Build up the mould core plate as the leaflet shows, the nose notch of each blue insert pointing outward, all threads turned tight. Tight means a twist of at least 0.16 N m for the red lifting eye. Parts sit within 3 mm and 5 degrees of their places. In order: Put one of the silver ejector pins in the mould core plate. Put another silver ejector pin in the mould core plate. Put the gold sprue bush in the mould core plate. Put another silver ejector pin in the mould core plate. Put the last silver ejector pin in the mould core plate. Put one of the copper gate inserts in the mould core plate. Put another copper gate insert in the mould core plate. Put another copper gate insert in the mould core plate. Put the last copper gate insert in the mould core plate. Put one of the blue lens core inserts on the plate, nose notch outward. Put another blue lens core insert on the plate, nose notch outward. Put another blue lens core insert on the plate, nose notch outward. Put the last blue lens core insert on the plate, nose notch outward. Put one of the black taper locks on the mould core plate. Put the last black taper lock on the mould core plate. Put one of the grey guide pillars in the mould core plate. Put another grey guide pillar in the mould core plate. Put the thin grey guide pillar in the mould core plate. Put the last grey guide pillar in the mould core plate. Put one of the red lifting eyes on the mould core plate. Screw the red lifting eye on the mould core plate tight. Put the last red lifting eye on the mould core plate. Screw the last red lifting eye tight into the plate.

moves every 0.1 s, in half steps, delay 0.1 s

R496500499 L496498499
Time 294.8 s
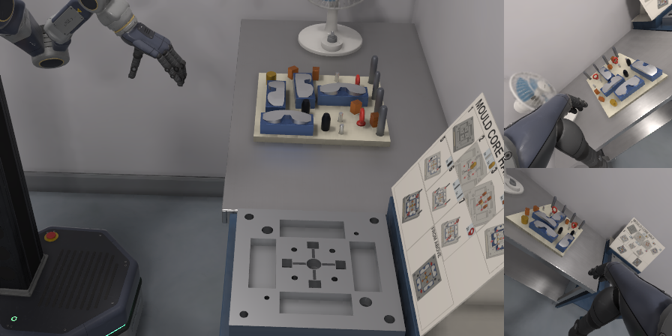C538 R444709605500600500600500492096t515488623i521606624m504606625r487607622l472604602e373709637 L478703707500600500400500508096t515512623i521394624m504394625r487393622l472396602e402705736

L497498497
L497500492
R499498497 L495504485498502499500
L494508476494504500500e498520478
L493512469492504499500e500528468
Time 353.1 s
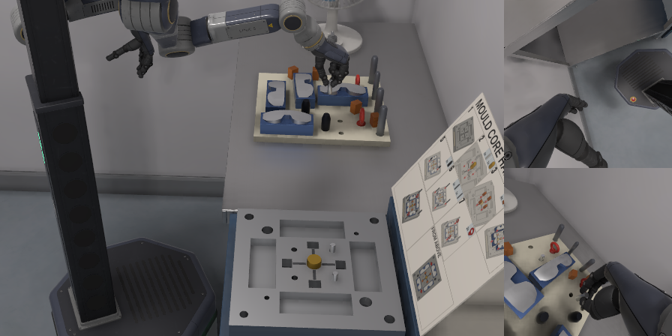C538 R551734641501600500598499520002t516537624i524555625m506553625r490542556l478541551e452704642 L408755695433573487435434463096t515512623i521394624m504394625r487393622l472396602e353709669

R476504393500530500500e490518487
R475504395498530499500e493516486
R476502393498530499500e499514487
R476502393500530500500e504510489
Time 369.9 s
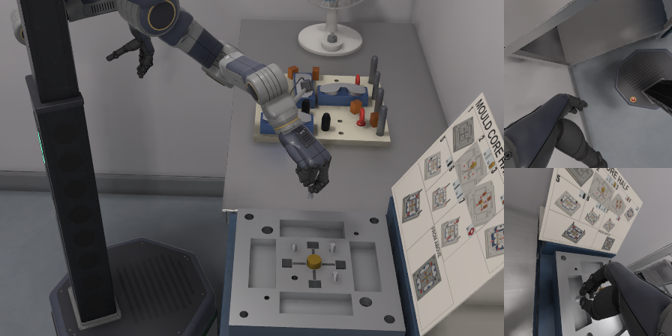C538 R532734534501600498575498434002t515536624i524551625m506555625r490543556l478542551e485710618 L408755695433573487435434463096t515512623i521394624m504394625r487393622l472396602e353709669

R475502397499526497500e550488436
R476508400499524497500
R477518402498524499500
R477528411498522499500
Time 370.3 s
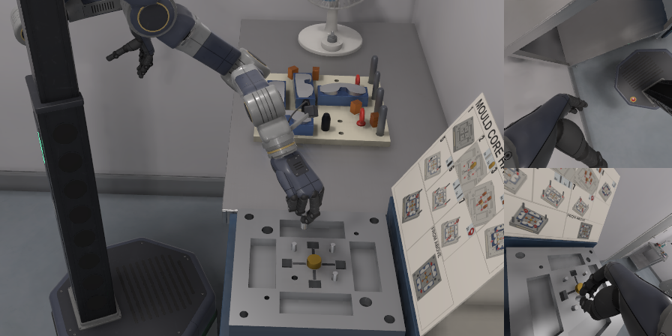C538 R527735511502600498561497421002t515536624i524551625m506555625r490543556l478542551e497707604 L408755695433573487435434463096t515512623i521394624m504394625r487393622l472396602e353709669

R480530425498518499500
R486530445498514499500
R490528466498508499500
R494518483498504499500
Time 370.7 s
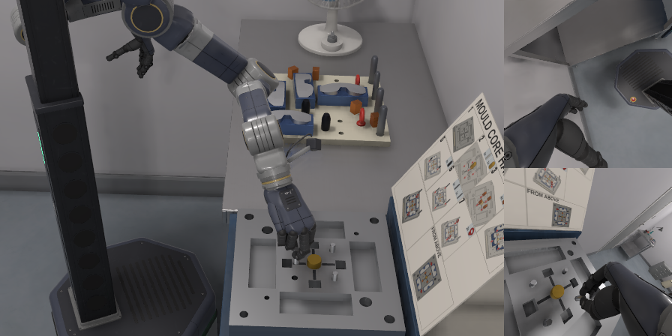C538 R523742494501600498549497413002t515536624i524551625m506555625r490543556l478542551e500707592 L408755695433573487435434463096t515512623i521394624m504394625r487393622l472396602e353709669

R498506495
hold
hold
hold
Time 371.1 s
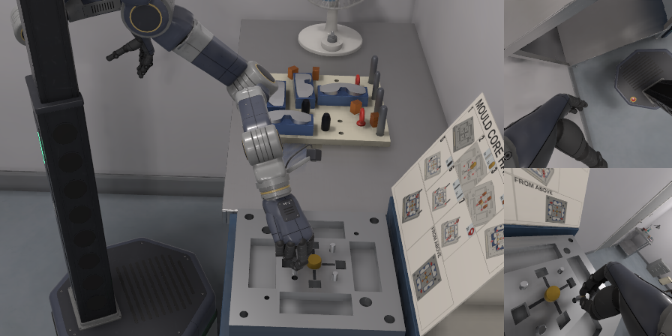C538 R523745492501600497547497412002t515536624i524551625m506555625r490543556l478542551e500707590 L408755695433573487435434463096t515512623i521394624m504394625r487393622l472396602e353709669

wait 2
R497498503
Re503494503
R497500503
hold
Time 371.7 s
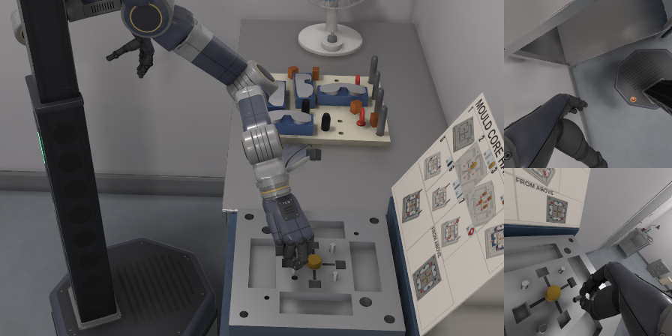C538 R522745492501600497547497412002t515536624i524551625m506555625r490543556l478542551e500707591 L408755695433573487435434463096t515512623i521394624m504394625r487393622l472396602e353709669

hold
hold
Rt500512496i499496498m499491495
hold
hold
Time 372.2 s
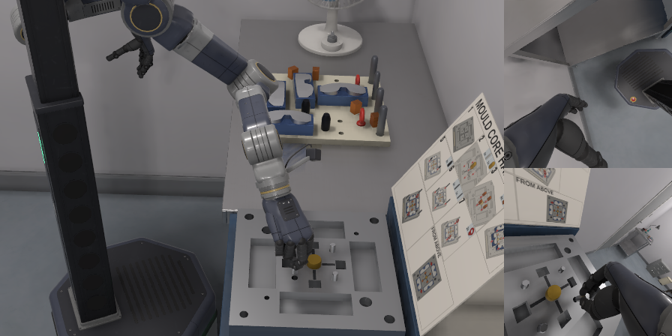C538 R522745492501600497547497412002t515536624i524551625m506555625r490543556l478542551e500707591 L408755695433573487435434463096t515512623i521394624m504394625r487393622l472396602e353709669

R498500499502500501500
R501502498503500503500
R501504498503500508500
R501506498503500508500
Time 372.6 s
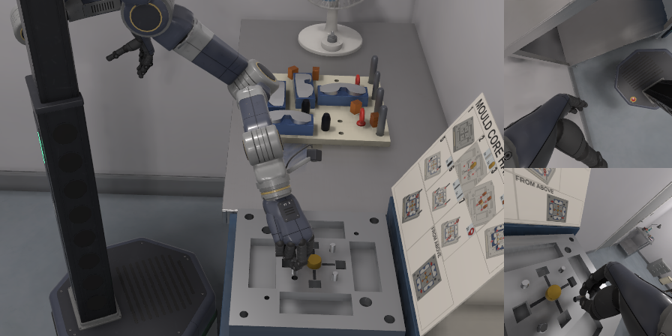C538 R523745492500600498547498412002t515537624i524551625m506555625r490543556l478542551e501706590 L408755695433573487435434463096t515512623i521394624m504394625r487393622l472396602e353709669

R501506498502500505500
R500506500
R498504499
R497504501
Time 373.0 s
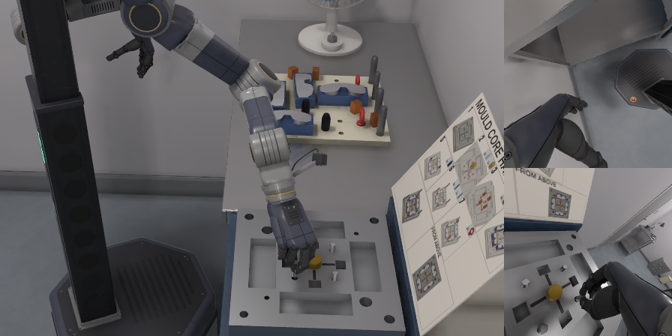C538 R523747492496600500547502412002t515537624i524551625m506555625r490543556l478542551e501706589 L408755695433573487435434463096t515512623i521394624m504394625r487393622l472396602e353709669

R497506501
R497506501
R497506501
R497506501
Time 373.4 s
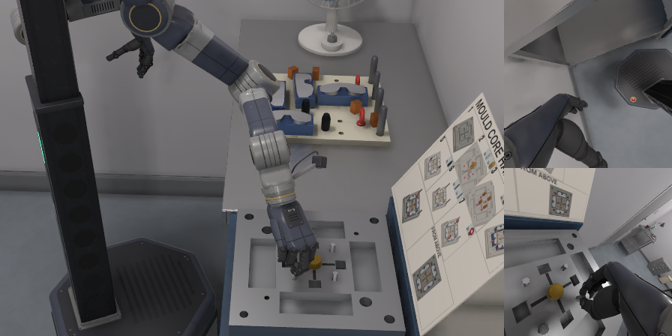C538 R523749492496600500547502412002t515537624i524551625m506555625r490543556l478542551e501706589 L408755695433573487435434463096t515512623i521394624m504394625r487393622l472396602e353709669

R497508501
R498508499
R498508499
R497508501
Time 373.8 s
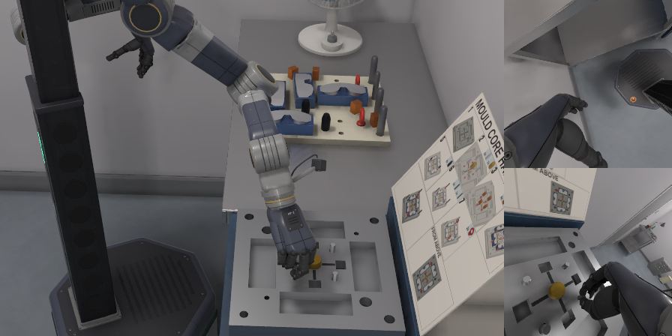C538 R523751492496600500547502412002t515537624i524551625m506555625r490543556l478542551e500707589 L408755695433573487435434463096t515512623i521394624m504394625r487393622l472396602e353709669

R497510501
R497510501
R497506501
hold
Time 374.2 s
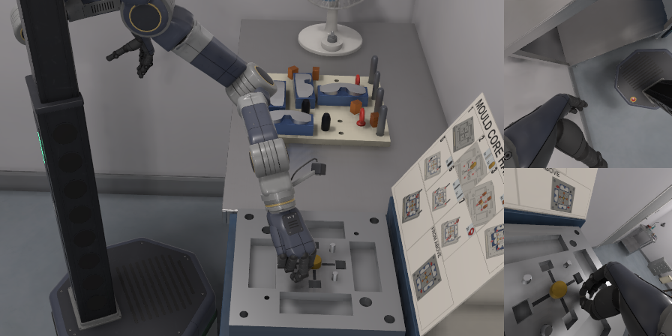C538 R523753492496600500547502412002t515537624i524551625m506555625r490543556l478542551e499708589 L408755695433573487435434463096t515512623i521394624m504394625r487393622l472396602e353709669

hold
R497500501t499509497i499497499m500493497
Rt500503499i500499500m500498499
Rt500499500i500501500m500501500
R498494499t500498500i500502500m500502500
R498482499t500497500i500503500m500503500
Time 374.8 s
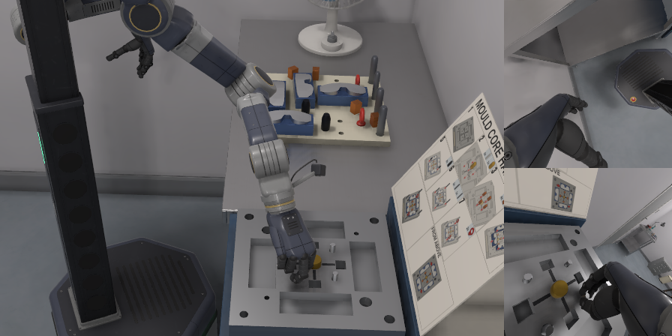C538 R523754492496600500547502412003t515536624i524552625m506556625r490543556l478542551e499708590 L408755695433573487435434463096t515512623i521394624m504394625r487393622l472396602e353709669

R499466504t500496500i500504500m500504500
R504456523500498500500t500488500i500516500m500513500r500498504l500498504e512486518
R509452547500494500500t500491500m500511500l500499503
R515460575500490500500r500498507l501498506
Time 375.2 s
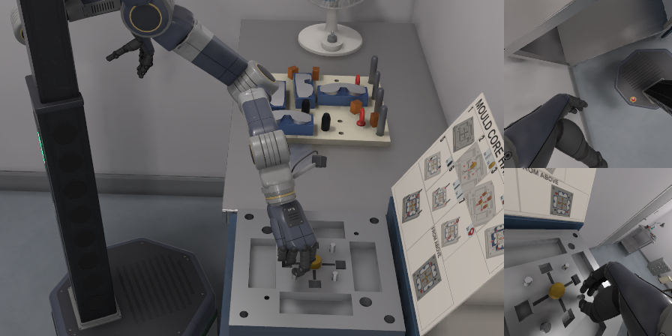C538 R524748494496600500548502412015t515530624i524558625m506562625r490543556l478541552e501706591 L408755695433573487435434463096t515512623i521394624m504394625r487393622l472396602e353709669

R520474596500486500500m501503500r500500504
R522486606502486501500r500500503l500500503e463508580
R522492606503486499500r500500502l500500502e460504579
R520496605503486499500r500500502l500500502e452506576
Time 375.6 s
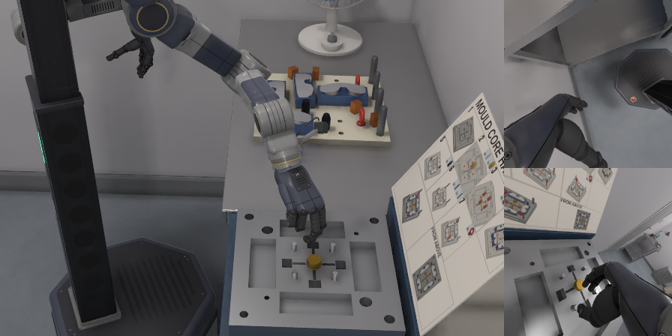C538 R528741513496600499556501417031t515524624i524570625m506570625r490541563l479539557e495708606 L408755695433573487435434463096t515512623i521394624m504394625r487393622l472396602e353709669

R520498607502486501500r500500502e446504571
R520500607502486501500r500500502e441500567
R520500607503484499500e439498562
R518500606502484501500r500499501e438494557
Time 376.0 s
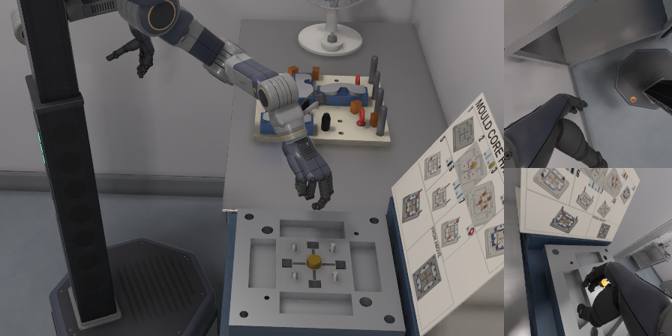C538 R533741537496600499564502423031t515524624i524570625m507570625r490541565l478539559e483708623 L408755695433573487435434463096t515512623i521394624m504394625r487393622l472396602e353709669

R518498606502486501500e440490552
R518498606503486499500e440488547
R516500606503484499500e442486541
R516500606500484500500
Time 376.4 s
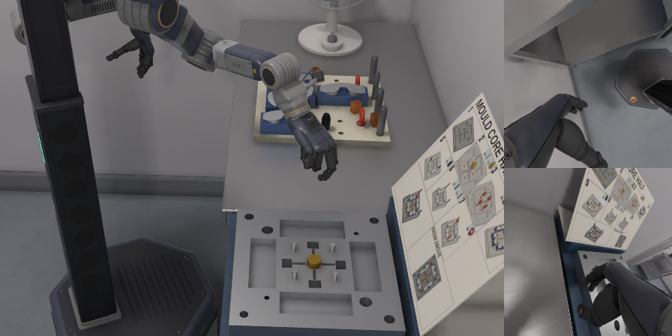C538 R537741561497600499573502431031t515524624i524570625m507570625r490540566l479539559e468707634 L408755695433573487435434463096t515512623i521394624m504394625r487393622l472396602e353709669

R515500607500486500500
R515500607502486501500
R513500607502484501500
R513498607501484498500
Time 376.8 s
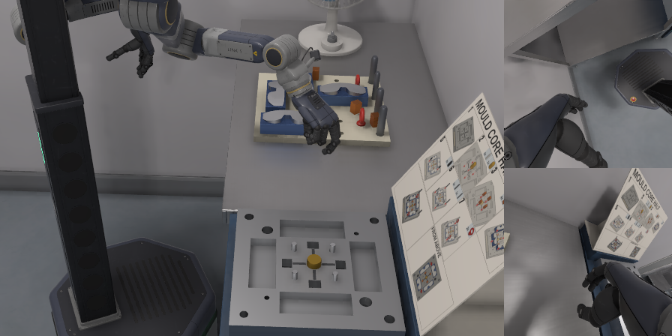C538 R540741586497600499580502440031t515524624i524570625m507570625r490540566l479539559e456704641 L408755695433573487435434463096t515512623i521394624m504394625r487393622l472396602e353709669

R513500607501486498500e465482518
R511500606502486501500e474480517
R511498606502484501500e478484513
R509500605501484498500e481486510
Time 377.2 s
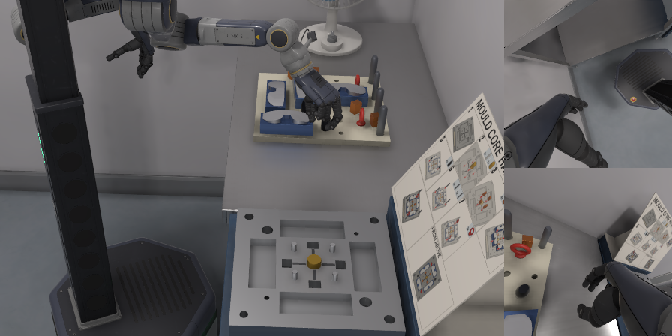C538 R543741610498600499586501450031t515524624i524570625m507570625r490540566l479539559e448700645 L408755695433573487435434463096t515512623i521394624m504394625r487393622l472396602e353709669

R509500607501486498500
R509500607503486499500
R507500606502484501500
R505500605500484500500e500484511
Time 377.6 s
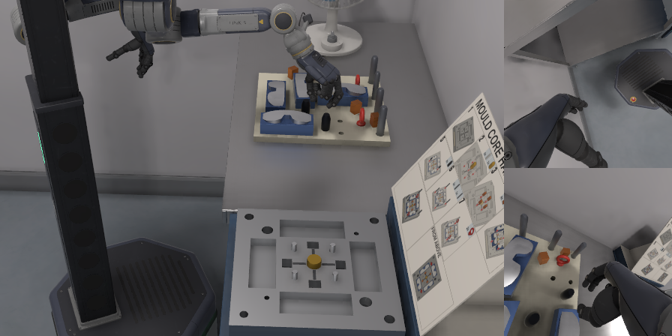C538 R546741634499600499592501460031t515524624i524570625m507570625r490540566l479539559e444697647 L408755695433573487435434463096t515512623i521394624m504394625r487393622l472396602e353709669

R505500605501486498500e504482510
R505500605503484499500e510484508
R505500605503484499500e516484509
R504502607501486498500e522484509
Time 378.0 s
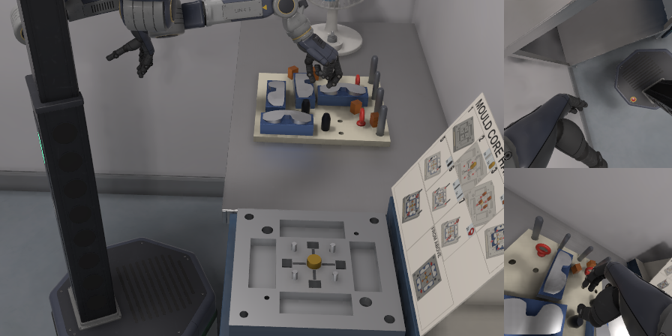C538 R547741658499600499596501471031t515524624i524570625m507570625r490540566l479539559e445694649 L408755695433573487435434463096t515512623i521394624m504394625r487393622l472396602e353709669

R502504607501486498500e527484509
R501512604503484499500e534484507
R502518598503484499500
R501528584501488498500
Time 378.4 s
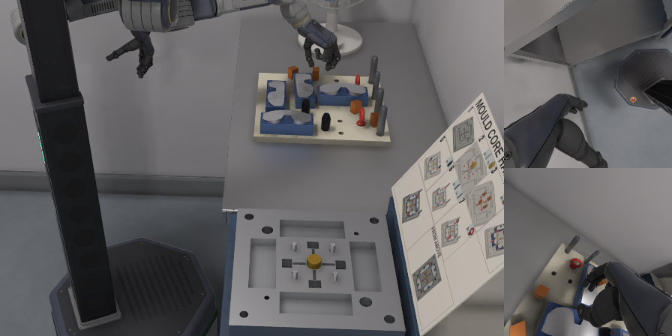C538 R548743683500600499598500483031t515524624i524570625m507570625r490540566l479539559e452690651 L408755695433573487435434463096t515512623i521394624m504394625r487393622l472396602e353709669

R499536566503490499500
R498536542
R497530523502496501500
R499516508
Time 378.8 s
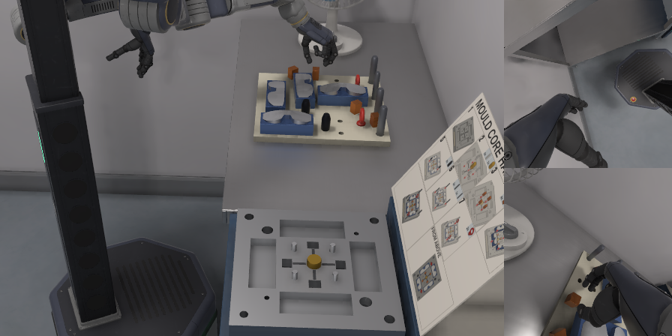C538 R548750698500600500599500490031t515524624i524570625m507570625r490540566l479539559e461689650 L408755696433573487435434463096t515512623i521394624m504394625r487393622l472396602e353709669

hold
R499498497501500498500
hold
hold
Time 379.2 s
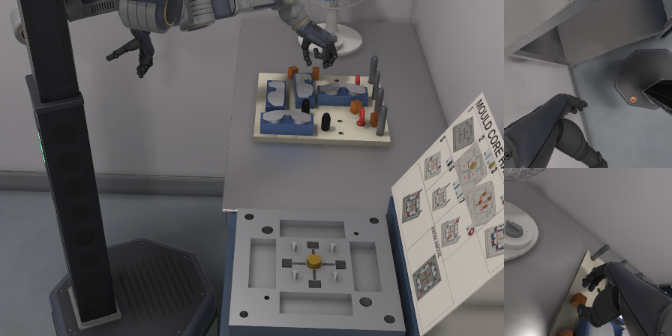C538 R548752700500600500600500491031t515524624i524570625m507570625r490540566l479539559e463689649 L408755695433573487435434463096t515512623i521394624m504394625r487393622l472396602e353709669

hold
hold
R500498496
R500498494
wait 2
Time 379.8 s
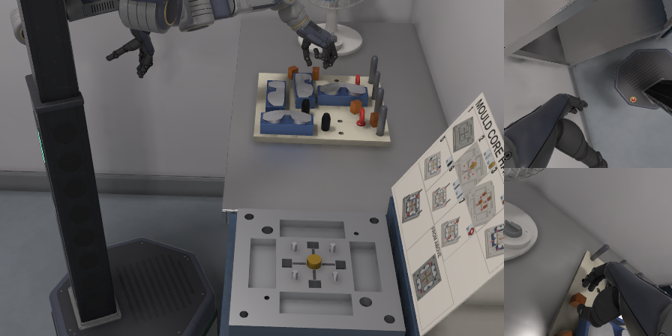C538 R548752699501600500600499491031t515524624i524570625m507570625r490540566l479539559e463689649 L408755695433573487435434463096t515512623i521394624m504394625r487393622l472396602e353709669

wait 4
R497500497500502500500
R495504496502506501500
R497512497
R497518497500502500500
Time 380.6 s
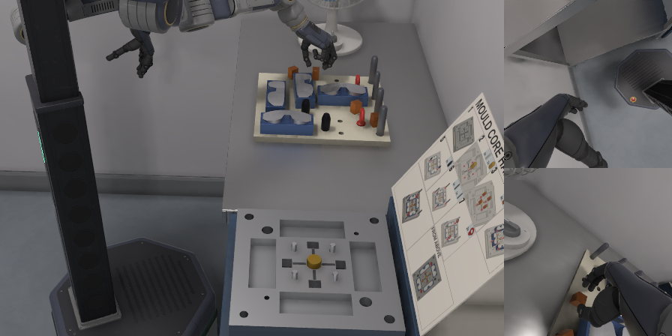C538 R548753699500600500599500488031t515524624i524570625m507570625r490540566l479539559e463689649 L408755695433573487435434463096t515512623i521394624m504394625r487393622l472396602e353709669

R499518497
R501514496
R499506497
hold
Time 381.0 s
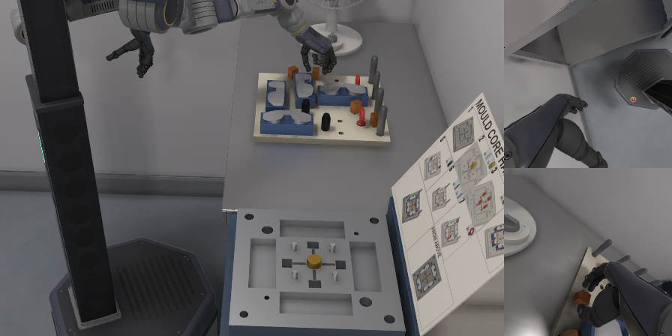C538 R548757699500600500599500488031t515524624i524570625m507570625r490540566l479539559e465690648 L408755695433573487435434463096t515512623i521394624m504394625r487393622l472396602e353709669

hold
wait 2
Rt500503501i499497501m500495500
Ri499496501
Rt500504500i500495500m500494500
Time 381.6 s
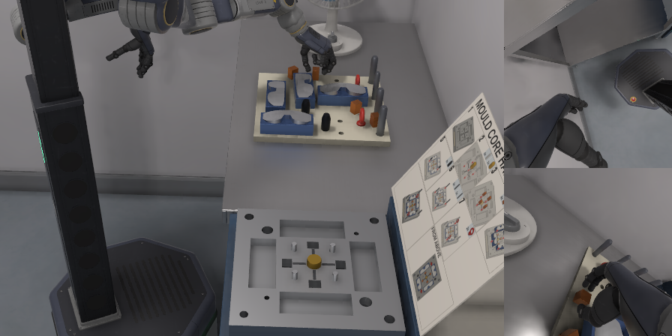C538 R548757699500600500599500488030t515524624i524569625m507569626r490540566l479539559e465691648 L408755695433573487435434463096t515512623i521394624m504394625r487393622l472396602e353709669

Rt500505500i500493500m500494500
Rt500505500i500493500m500494500
Rt500504500i500494500m500494500
Rt500501499i500497499m500498499
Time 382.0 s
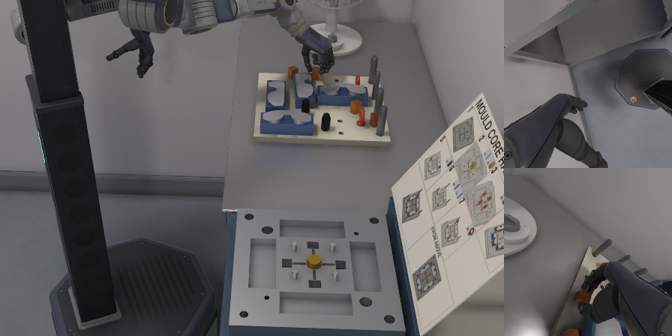C538 R548757699500600500599500488018t515529625i524562626m507562626r490540566l479539559e465690648 L408755695433573487435434463096t515512623i521394624m504394625r487393622l472396602e353709669

Rt500508498i499495498m499496498r500500499
Rt501515496i499493498m499494497r500500497l500500498
Rt502520494i499492497m499492496l501500497
R499496497t502518494r500500497
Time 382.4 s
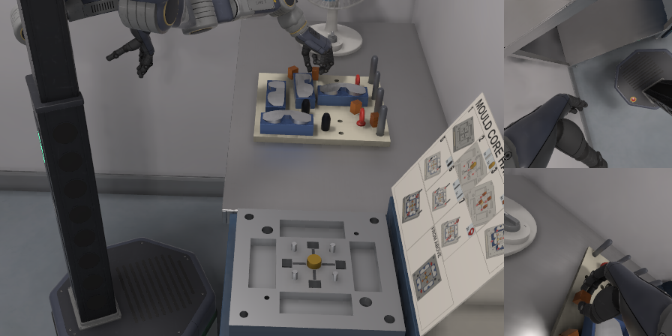C538 R548757699500600500599500488016t515529625i524560626m506561625r490540565l478539559e465690648 L408755695433573487435434463096t515512623i521394624m504394625r487393622l472396602e353709669

R499482497t502519494i498490497m500491496r500500497l501501498
R500464496r500500497l501500498
R499444491r500500497l500500498e476482516
R499430480
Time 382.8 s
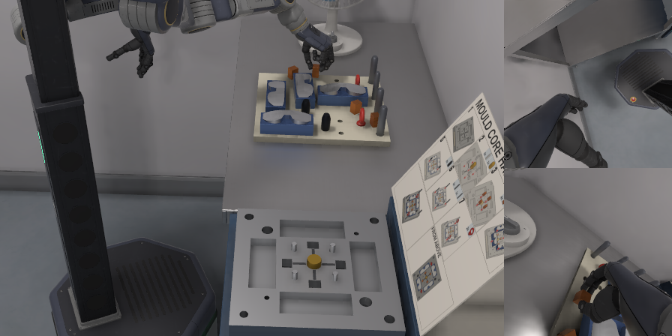C538 R548754699500600500599500488015t515531624i524560626m506561625r490540561l479540555e463690649 L408755695433573487435434463096t515512623i521394624m504394625r487393622l472396602e353709669

R498432452t502518494r500501497l500500498
R499442422
R496460402499498502500l500501498e449506503
R498476393e457506500
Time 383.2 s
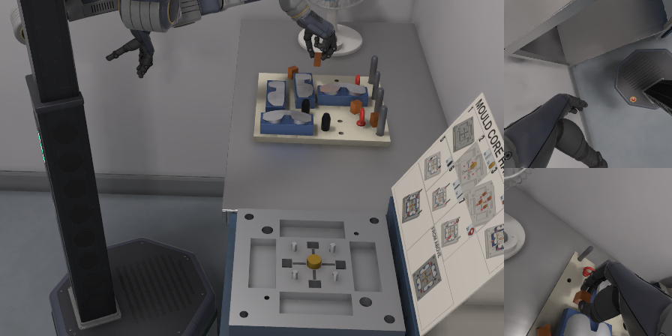C538 R548740690500600500599500488015t515530624i524560626m507561625r490540558l479540553e453688651 L408755696433573486435434463096t515512623i521394624m504394625r487393622l472396602e353709669

R499488390r499501499e468514494
R499492390e477516493
R499494390500498500500l500501499e483514493
R499494390r500501499e492514493
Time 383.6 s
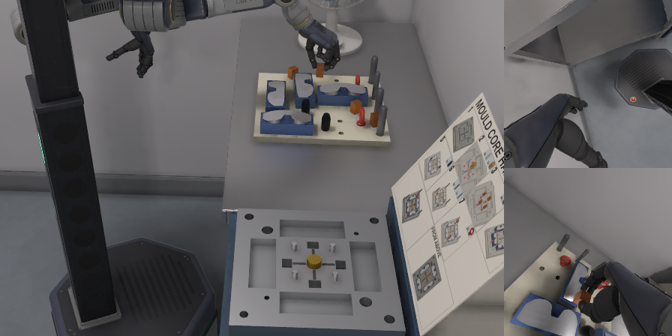C538 R547737666500600501599500489015t515530624i524560626m507561625r490541557l478541552e445691651 L408755695433573487435434463096t515512623i521394624m504394625r487393622l472396602e353709669

R499494390e501514492
R498496392e508514490
R498496392498498499500e514516491
R499498390e522518489
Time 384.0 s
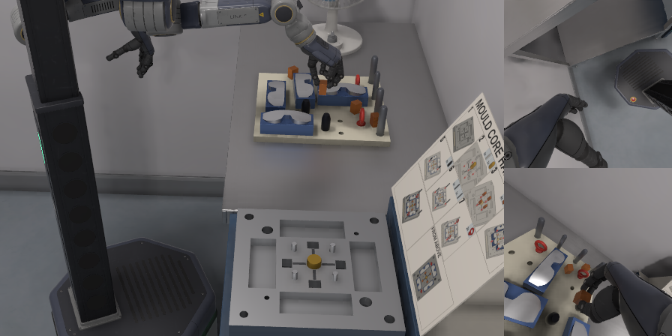C538 R547736642500600501600500490015t515530624i524560626m507561625r490542556l478542551e445694649 L408755695433573487435434463096t515512623i521394624m504394625r487393622l472396602e353709669

R496498391e531518487
R496498391e539518483
R498498392e547520480
R498498392500498500500e555520477
